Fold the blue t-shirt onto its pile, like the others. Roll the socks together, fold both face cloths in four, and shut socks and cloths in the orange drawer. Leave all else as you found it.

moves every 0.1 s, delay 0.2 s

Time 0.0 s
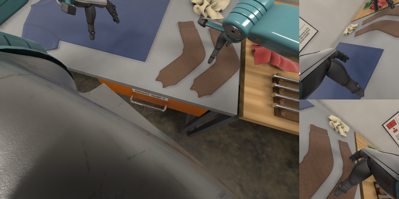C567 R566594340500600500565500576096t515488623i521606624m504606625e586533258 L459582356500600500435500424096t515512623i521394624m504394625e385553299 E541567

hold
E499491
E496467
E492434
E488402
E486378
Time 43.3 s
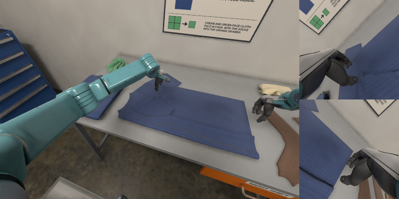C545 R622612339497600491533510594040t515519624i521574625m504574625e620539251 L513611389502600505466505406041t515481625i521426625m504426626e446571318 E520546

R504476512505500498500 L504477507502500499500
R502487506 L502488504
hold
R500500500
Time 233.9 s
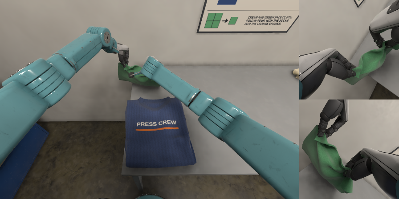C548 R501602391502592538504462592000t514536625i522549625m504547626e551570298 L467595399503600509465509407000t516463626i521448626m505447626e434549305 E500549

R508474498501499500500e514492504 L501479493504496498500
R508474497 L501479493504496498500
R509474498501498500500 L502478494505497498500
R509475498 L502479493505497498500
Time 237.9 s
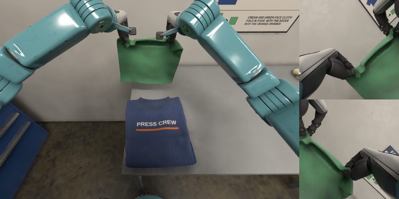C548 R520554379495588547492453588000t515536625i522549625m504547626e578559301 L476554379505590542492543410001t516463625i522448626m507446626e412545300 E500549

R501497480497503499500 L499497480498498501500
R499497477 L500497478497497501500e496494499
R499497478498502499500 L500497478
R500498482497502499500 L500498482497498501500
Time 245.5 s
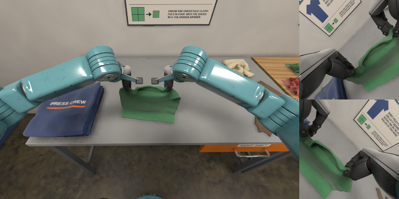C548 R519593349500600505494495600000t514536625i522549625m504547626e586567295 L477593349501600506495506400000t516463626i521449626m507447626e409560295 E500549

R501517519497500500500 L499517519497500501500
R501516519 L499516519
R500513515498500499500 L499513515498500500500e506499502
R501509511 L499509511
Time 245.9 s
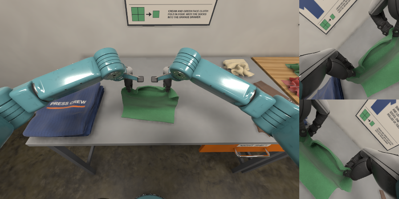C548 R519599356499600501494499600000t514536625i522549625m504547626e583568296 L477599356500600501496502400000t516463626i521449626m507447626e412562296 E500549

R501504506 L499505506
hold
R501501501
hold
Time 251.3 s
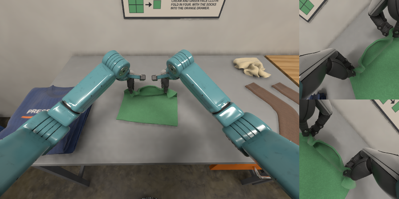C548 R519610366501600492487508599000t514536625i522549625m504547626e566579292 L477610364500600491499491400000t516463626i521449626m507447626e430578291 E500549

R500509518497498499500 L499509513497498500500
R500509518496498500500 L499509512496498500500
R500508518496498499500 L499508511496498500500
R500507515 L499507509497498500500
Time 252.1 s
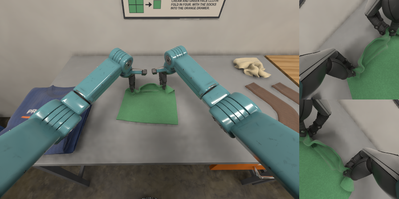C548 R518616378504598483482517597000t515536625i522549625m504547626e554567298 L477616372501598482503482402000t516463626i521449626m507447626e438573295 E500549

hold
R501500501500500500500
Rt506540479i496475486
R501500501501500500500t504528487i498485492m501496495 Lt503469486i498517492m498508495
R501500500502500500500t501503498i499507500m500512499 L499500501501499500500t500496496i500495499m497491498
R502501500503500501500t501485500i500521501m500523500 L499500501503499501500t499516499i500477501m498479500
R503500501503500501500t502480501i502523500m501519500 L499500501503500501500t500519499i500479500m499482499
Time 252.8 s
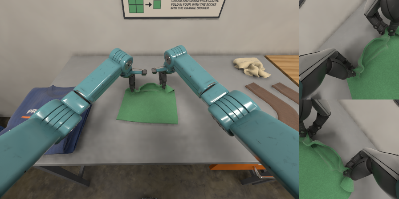C548 R518616378503599484482516597000t514537624i520551625m504549626e555568298 L477616372501599483504483402001t516463625i521448626m505446626e438573295 E500549

R501500502503500501500t501481500i501520499m501517499 L499500501503500500500t500519500i500480498m500487499
R501500502504500500500t500492500i500508499m500508500 L499500502504500500500t500508500i500493499m500496500
R502501503504501500500t500499500 L498501503504500500500t500501500i500499499m500499500
R502500504503502501500 L498501505504499500500i500502500
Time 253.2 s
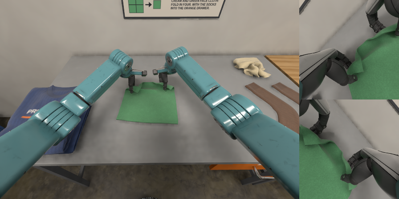C548 R519616379502599488482512598040t515519624i521575625m504573625e557570297 L476616373500599487504487401041t515481624i521425625m504426625e436575294 E500549

R503502505503502501500 L497501506503499500500
R504502506504502500500m500499500 L496502508503499500500
R505503507504502500500 L495502510504499500500
R505502508503502501500 L494502511504499500500
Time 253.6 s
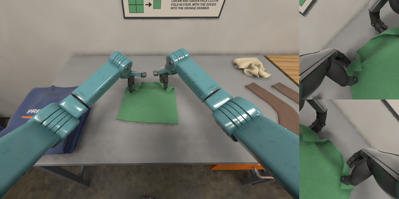C548 R520616381501600494484507599041t515519625i521575625m504575626e558572296 L475616375500600493505493400040t515481624i521426625m504425625e436575294 E500549

R506502508503503501500 L493502511504499500500
R507501509504503500500 L493502512504499500500
R508501510504503500500 L493500513503499501500
R508499512504504501500 L494498515503499501500
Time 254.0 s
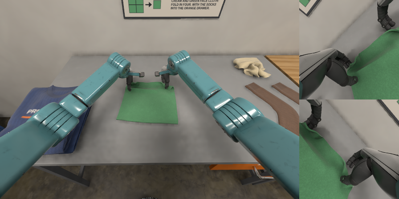C548 R522617384500600499488502599041t515519625i521575625m504574625e559572296 L473617380500600498507498400040t515481624i521426625m504425625e436575294 E500549

R510497512504504501500 L493496515504500500500
R511494510503504500500 L492495513504500500500
R511490505503504500500 L491490508503501500500
R510484500503503500500 L493485502503503500500
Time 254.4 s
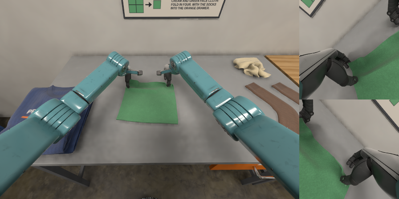C548 R526616389500600504493496600041t515519625i521575625m504574625e559570297 L470616386500600503507503400040t515481624i521426625m504425625e437572296 E500549

R511476494502503500500 L492476497503504500500
R510470490502502500500 L493470494502504500500
R508472489 L494472494501503500500
R506479491501501500500 L496479495501502500500
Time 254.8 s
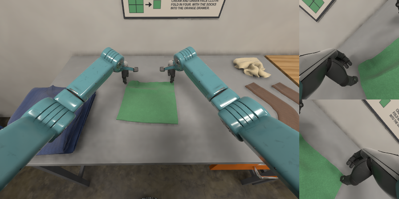C548 R531608389500600508498492600040t515519625i521575625m504574625e565572296 L466608387500600508503508400040t515481624i521426625m504425625e431571296 E500549

R503488495 L498488497e492495501
hold
hold
hold
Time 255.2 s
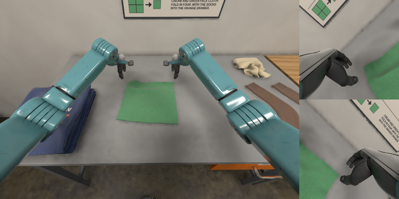C548 R533600386500600509499491600040t515519625i521575625m504574625e568573295 L465601385500600509501509400040t515481624i521426625m504425625e428570296 E500549

hold
R499500499
hold
hold
hold
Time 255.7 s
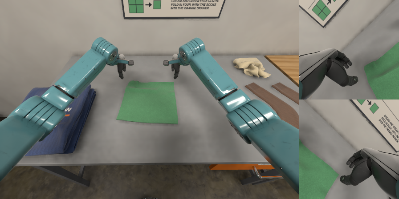C548 R533601386500600509499491600040t515519625i521575625m504574625e568573295 L465601385500600509501509400040t515481624i521426625m504425625e428570296 E500549

B500499500
B499494500
R500500500 L500500500 B499487500
B499481500
B499474500
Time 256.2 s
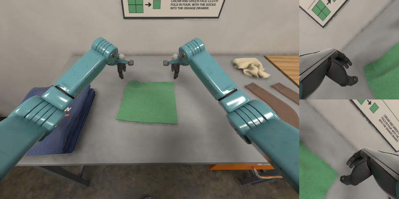C548 R533601385500600509499491600040t515519625i521575625m504574625e568573295 L465601385500600509501509400040t515481624i521426625m504425625e428570296 E500549

B499468500
B499463501
B499457501
B499452500
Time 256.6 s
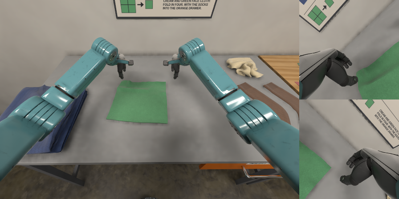C548 R533601385500600509499491600040t515519625i521575625m504574625e568573295 L465601385500600509501509400040t515481624i521426625m504425625e428570296 E500549

B498447500
B498443500
B498439501
B498436501
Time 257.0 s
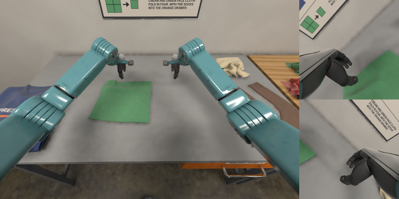C548 R533601385500600509499491600040t515519625i521575625m504574625e565573295 L465601385500600509501509400040t515481624i521426625m504425625e425570296 E500549

B498433500
B498431500
B497430500
B497429501
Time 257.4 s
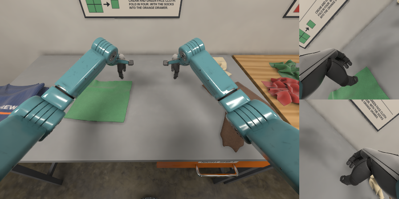C548 R533601386500600509499491600040t515519625i521575625m504574625e568573295 L465601385500600509501509400040t515481624i521426625m504425625e428570296 E500549

B498428501
B498428501
B498429500
B497431500
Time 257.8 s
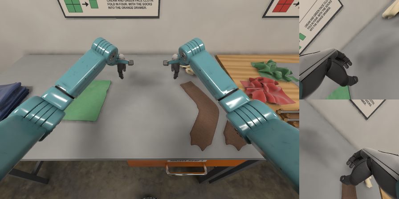C548 R532601385500600509499491600040t515519625i521575625m504574625e568573295 L465601385500600509501509400040t515481624i521426625m504425625e428570296 E500549

B497432500
B498435501
B498438501
B498442500
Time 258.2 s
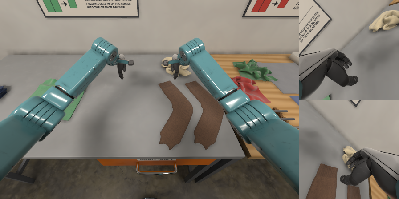C548 R532601386500600509499491600040t515519625i521575625m504574625e568573296 L465601385500600509501509400040t515481624i521426625m504425625e427570296 E500549

B498446500
B499450500
B499455501
B499461501
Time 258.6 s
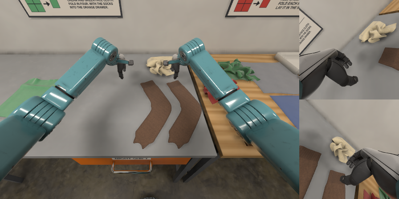C548 R532601386500600509499491600040t515519625i521575625m504574625e568573295 L465601385500600509501509400040t515481624i521426625m504425625e428570296 E500549

B499467500
B499472500
B499478500
B499485500
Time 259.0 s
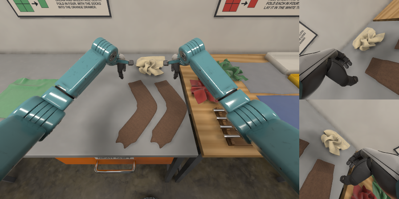C548 R532601386500600509499491600040t515519625i521575625m504574625e568573295 L465601385500600509501509400040t515481624i521426625m504425625e428570296 E500549

B500492500
hold
hold
hold
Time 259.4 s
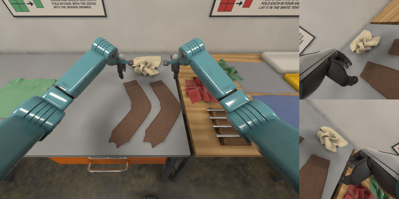C548 R532601386500600509499491600040t515519625i521575625m504574625e568573295 L465601385500600509501509400040t515481624i521426625m504425625e427570296 E500549

hold
hold
hold
R500500489500497500500t500498500i500501501m500502500 L506500497500503500500t500502500i500498500m500498500
R500500476499493500500t500497500i500502501m500503500 L513500493499507500500t500503500i500497500m500497500
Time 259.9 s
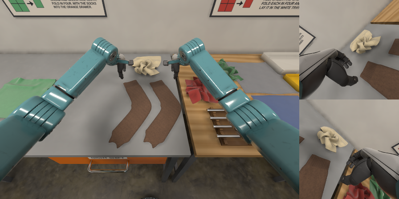C548 R533601385500600509499491600040t515519625i521575625m504574625e568573295 L465601385500600509501509400040t515481624i521426625m504425625e428570296 E500549

R500501465499489500500i500502500 L521500490499512500500
R499500459498486499500 L526501488499514500500
R498501456498485499500 L528502488498515501500
R497501456498485500500 L528502488498516501500
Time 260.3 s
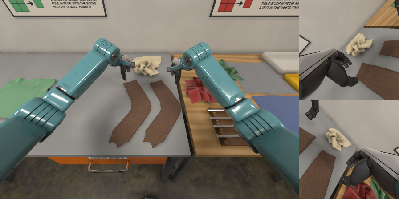C548 R532601372499600508485492598046t515517625i521577625m504577626e577580289 L473601381501600507486508401045t515483624i521423625m504423625e428571295 E500549

R496502458497485500500 L528502489499516500500
R496501460497485499500 L527503489499515500500
R495501463497485499500 L528503491498515500500
R494502465498485500500 L528503492498515500500
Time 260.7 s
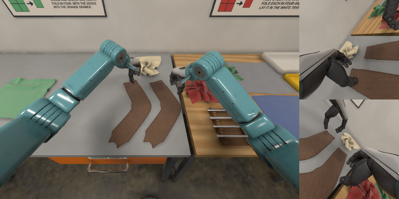C548 R531601356499600506466494594046t515516625i521577625m504577626e584584283 L483602377501600506466506406046t515483624i521423625m504423625e431571296 E500549

R492503466498485500500 L529504492499514500500
R489505466498486499500 L531505492499513500500
R484507466498486499500 L534506493499512501500
R479510467498486500500 L536508493499512501500
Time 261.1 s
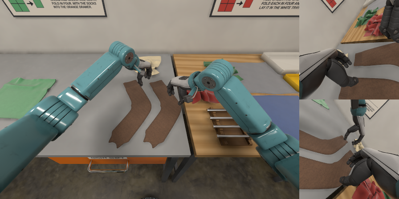C548 R528602341499600504447496585046t515516625i521577625m504577626e590587278 L496604373502600503447503415046t515483624i521423625m504423625e436571297 E500549

R476512468498485500500 L536511493499512500500e524491503
R476514471499486499500 L533512494499512500500e521487503
R479514476499486499500 L528512496500512501500e520486503
R483514482499486500500 L522512496500511501500e520488502
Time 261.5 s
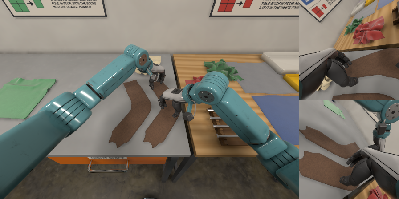C548 R518607326500600501428499570046t515516625i521577625m504577626e590591273 L512608370501600501431501428046t515483624i521423625m504422625e449566298 E500549

R489514489499489500500 L514512497499509500500e515492500
R494513495499492500500 L506511499499507500500e510494499
R498513498 L501512500e506498499
R500512500500499500500 L501511501e503499498
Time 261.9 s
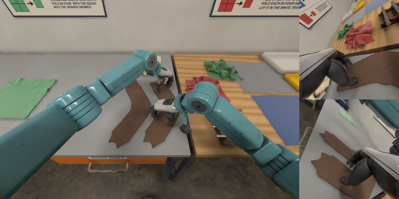C548 R513613320500600500418500557046t515516625i521577625m504577626e589593272 L519613369500600500422500438046t515483624i521423625m504422625e456562299 E500549

R501512500 L500512500e503501499
R500512500 L500512500e502502499
R500510500 L500510500e502501499
R500507500 L500507501e502499498
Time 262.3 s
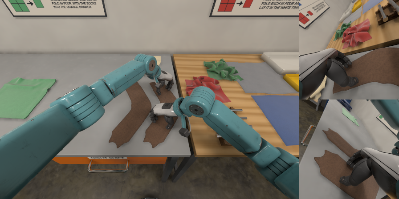C548 R513618320500600500417500556046t515516625i521577625m504577626e589594270 L519618369500600500421500438046t515483624i521423625m504422625e457562298 E500549

Le502499498
hold
Rm500501500 L500502500500500500500
hold
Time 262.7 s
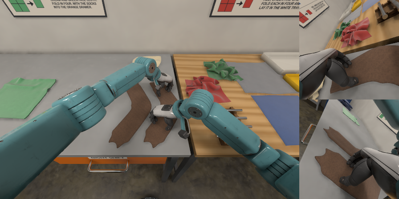C548 R512619321500600500417500556046t515516625i521577625m504577625e589595270 L519620369500600500421500438046t515483624i521423625m504423625e458562298 E500549

Li500500501
Rt500504500i500497500m500498500 Lt500497501i500502501m500502501
Rt500505500i500495500m500495500 Lt500495500i500504500m500504500
Rt500505500 L499503500t500495500i500506500m500505500
Rt500505500i500495500m500495500 L499503500t500495500i500506500m500505500
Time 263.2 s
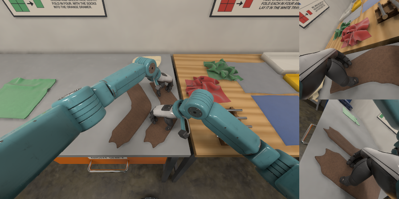C548 R512619320500600500417500556042t515518625i521575625m504575625e589595270 L519620369500600500421500438042t515482625i521425626m504425625e458562298 E500549

Rt500505500i500495500m500495500 Lt500495500i500505500m500505500
Rt500505500i500495500 Lt500495500i500506500m500505500
Rt500506499i500495500m500495500 Lt500495500i500506500m500505500
Rt500506499i500495500m500495500 Lt500495500i500506500m500505500
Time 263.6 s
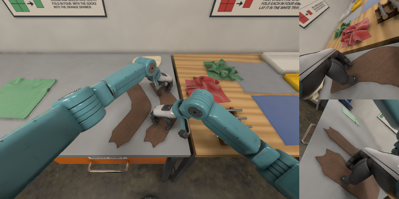C548 R513619320500600500417500556033t515521625i521569625m504569625e589595270 L519620369500600500421501438031t515477625i521431626m504431625e458562298 E500549

Rt500505500i500495500m500495500 Lt500495500i500506500m500505500
Rt500504500i500495500m500495500 Lt500494500i500506500m500505500
Rt500504500i500495500m500495500 Lt500494499i500506499m500505500
Rt500505500i500495500m500495500 Lt499494499i500506499m500505500
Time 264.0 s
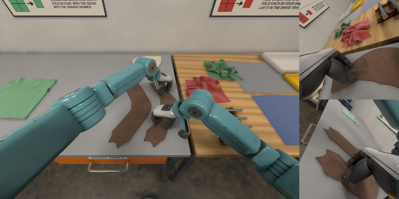C548 R512619320500600500417500556022t515527624i521563625m504563625e589595270 L519620369500600500421500438019t516472625i521438626m504437625e458562298 E500549

Rt500505500i500495500m500495500 Lt499494500i500506500m500504501
Rt500505500i500495500m500495500 Lm500504500
Rt500505500i500495500m500495500 Lt500495500i500505500m500505500
Rt500505500i500494500m500495500 Lt500493500i500506500m500505500
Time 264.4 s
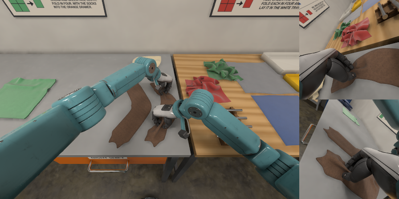C548 R512619321500600500417500556012t515531624i521558626m504559625e589595270 L519620369500600500421500438009t515467625i521444626m504442625e458562298 E500549

Rt500505500i500494500m500494500 Lt500493499i500506499m500505500
Rt500506500i500494499m500494500 Lt500492499i500507498m500505500
Rt500506500i500494499m500494500 Lt500496499m500506500
Rm500494499 Lt500493498m500502499
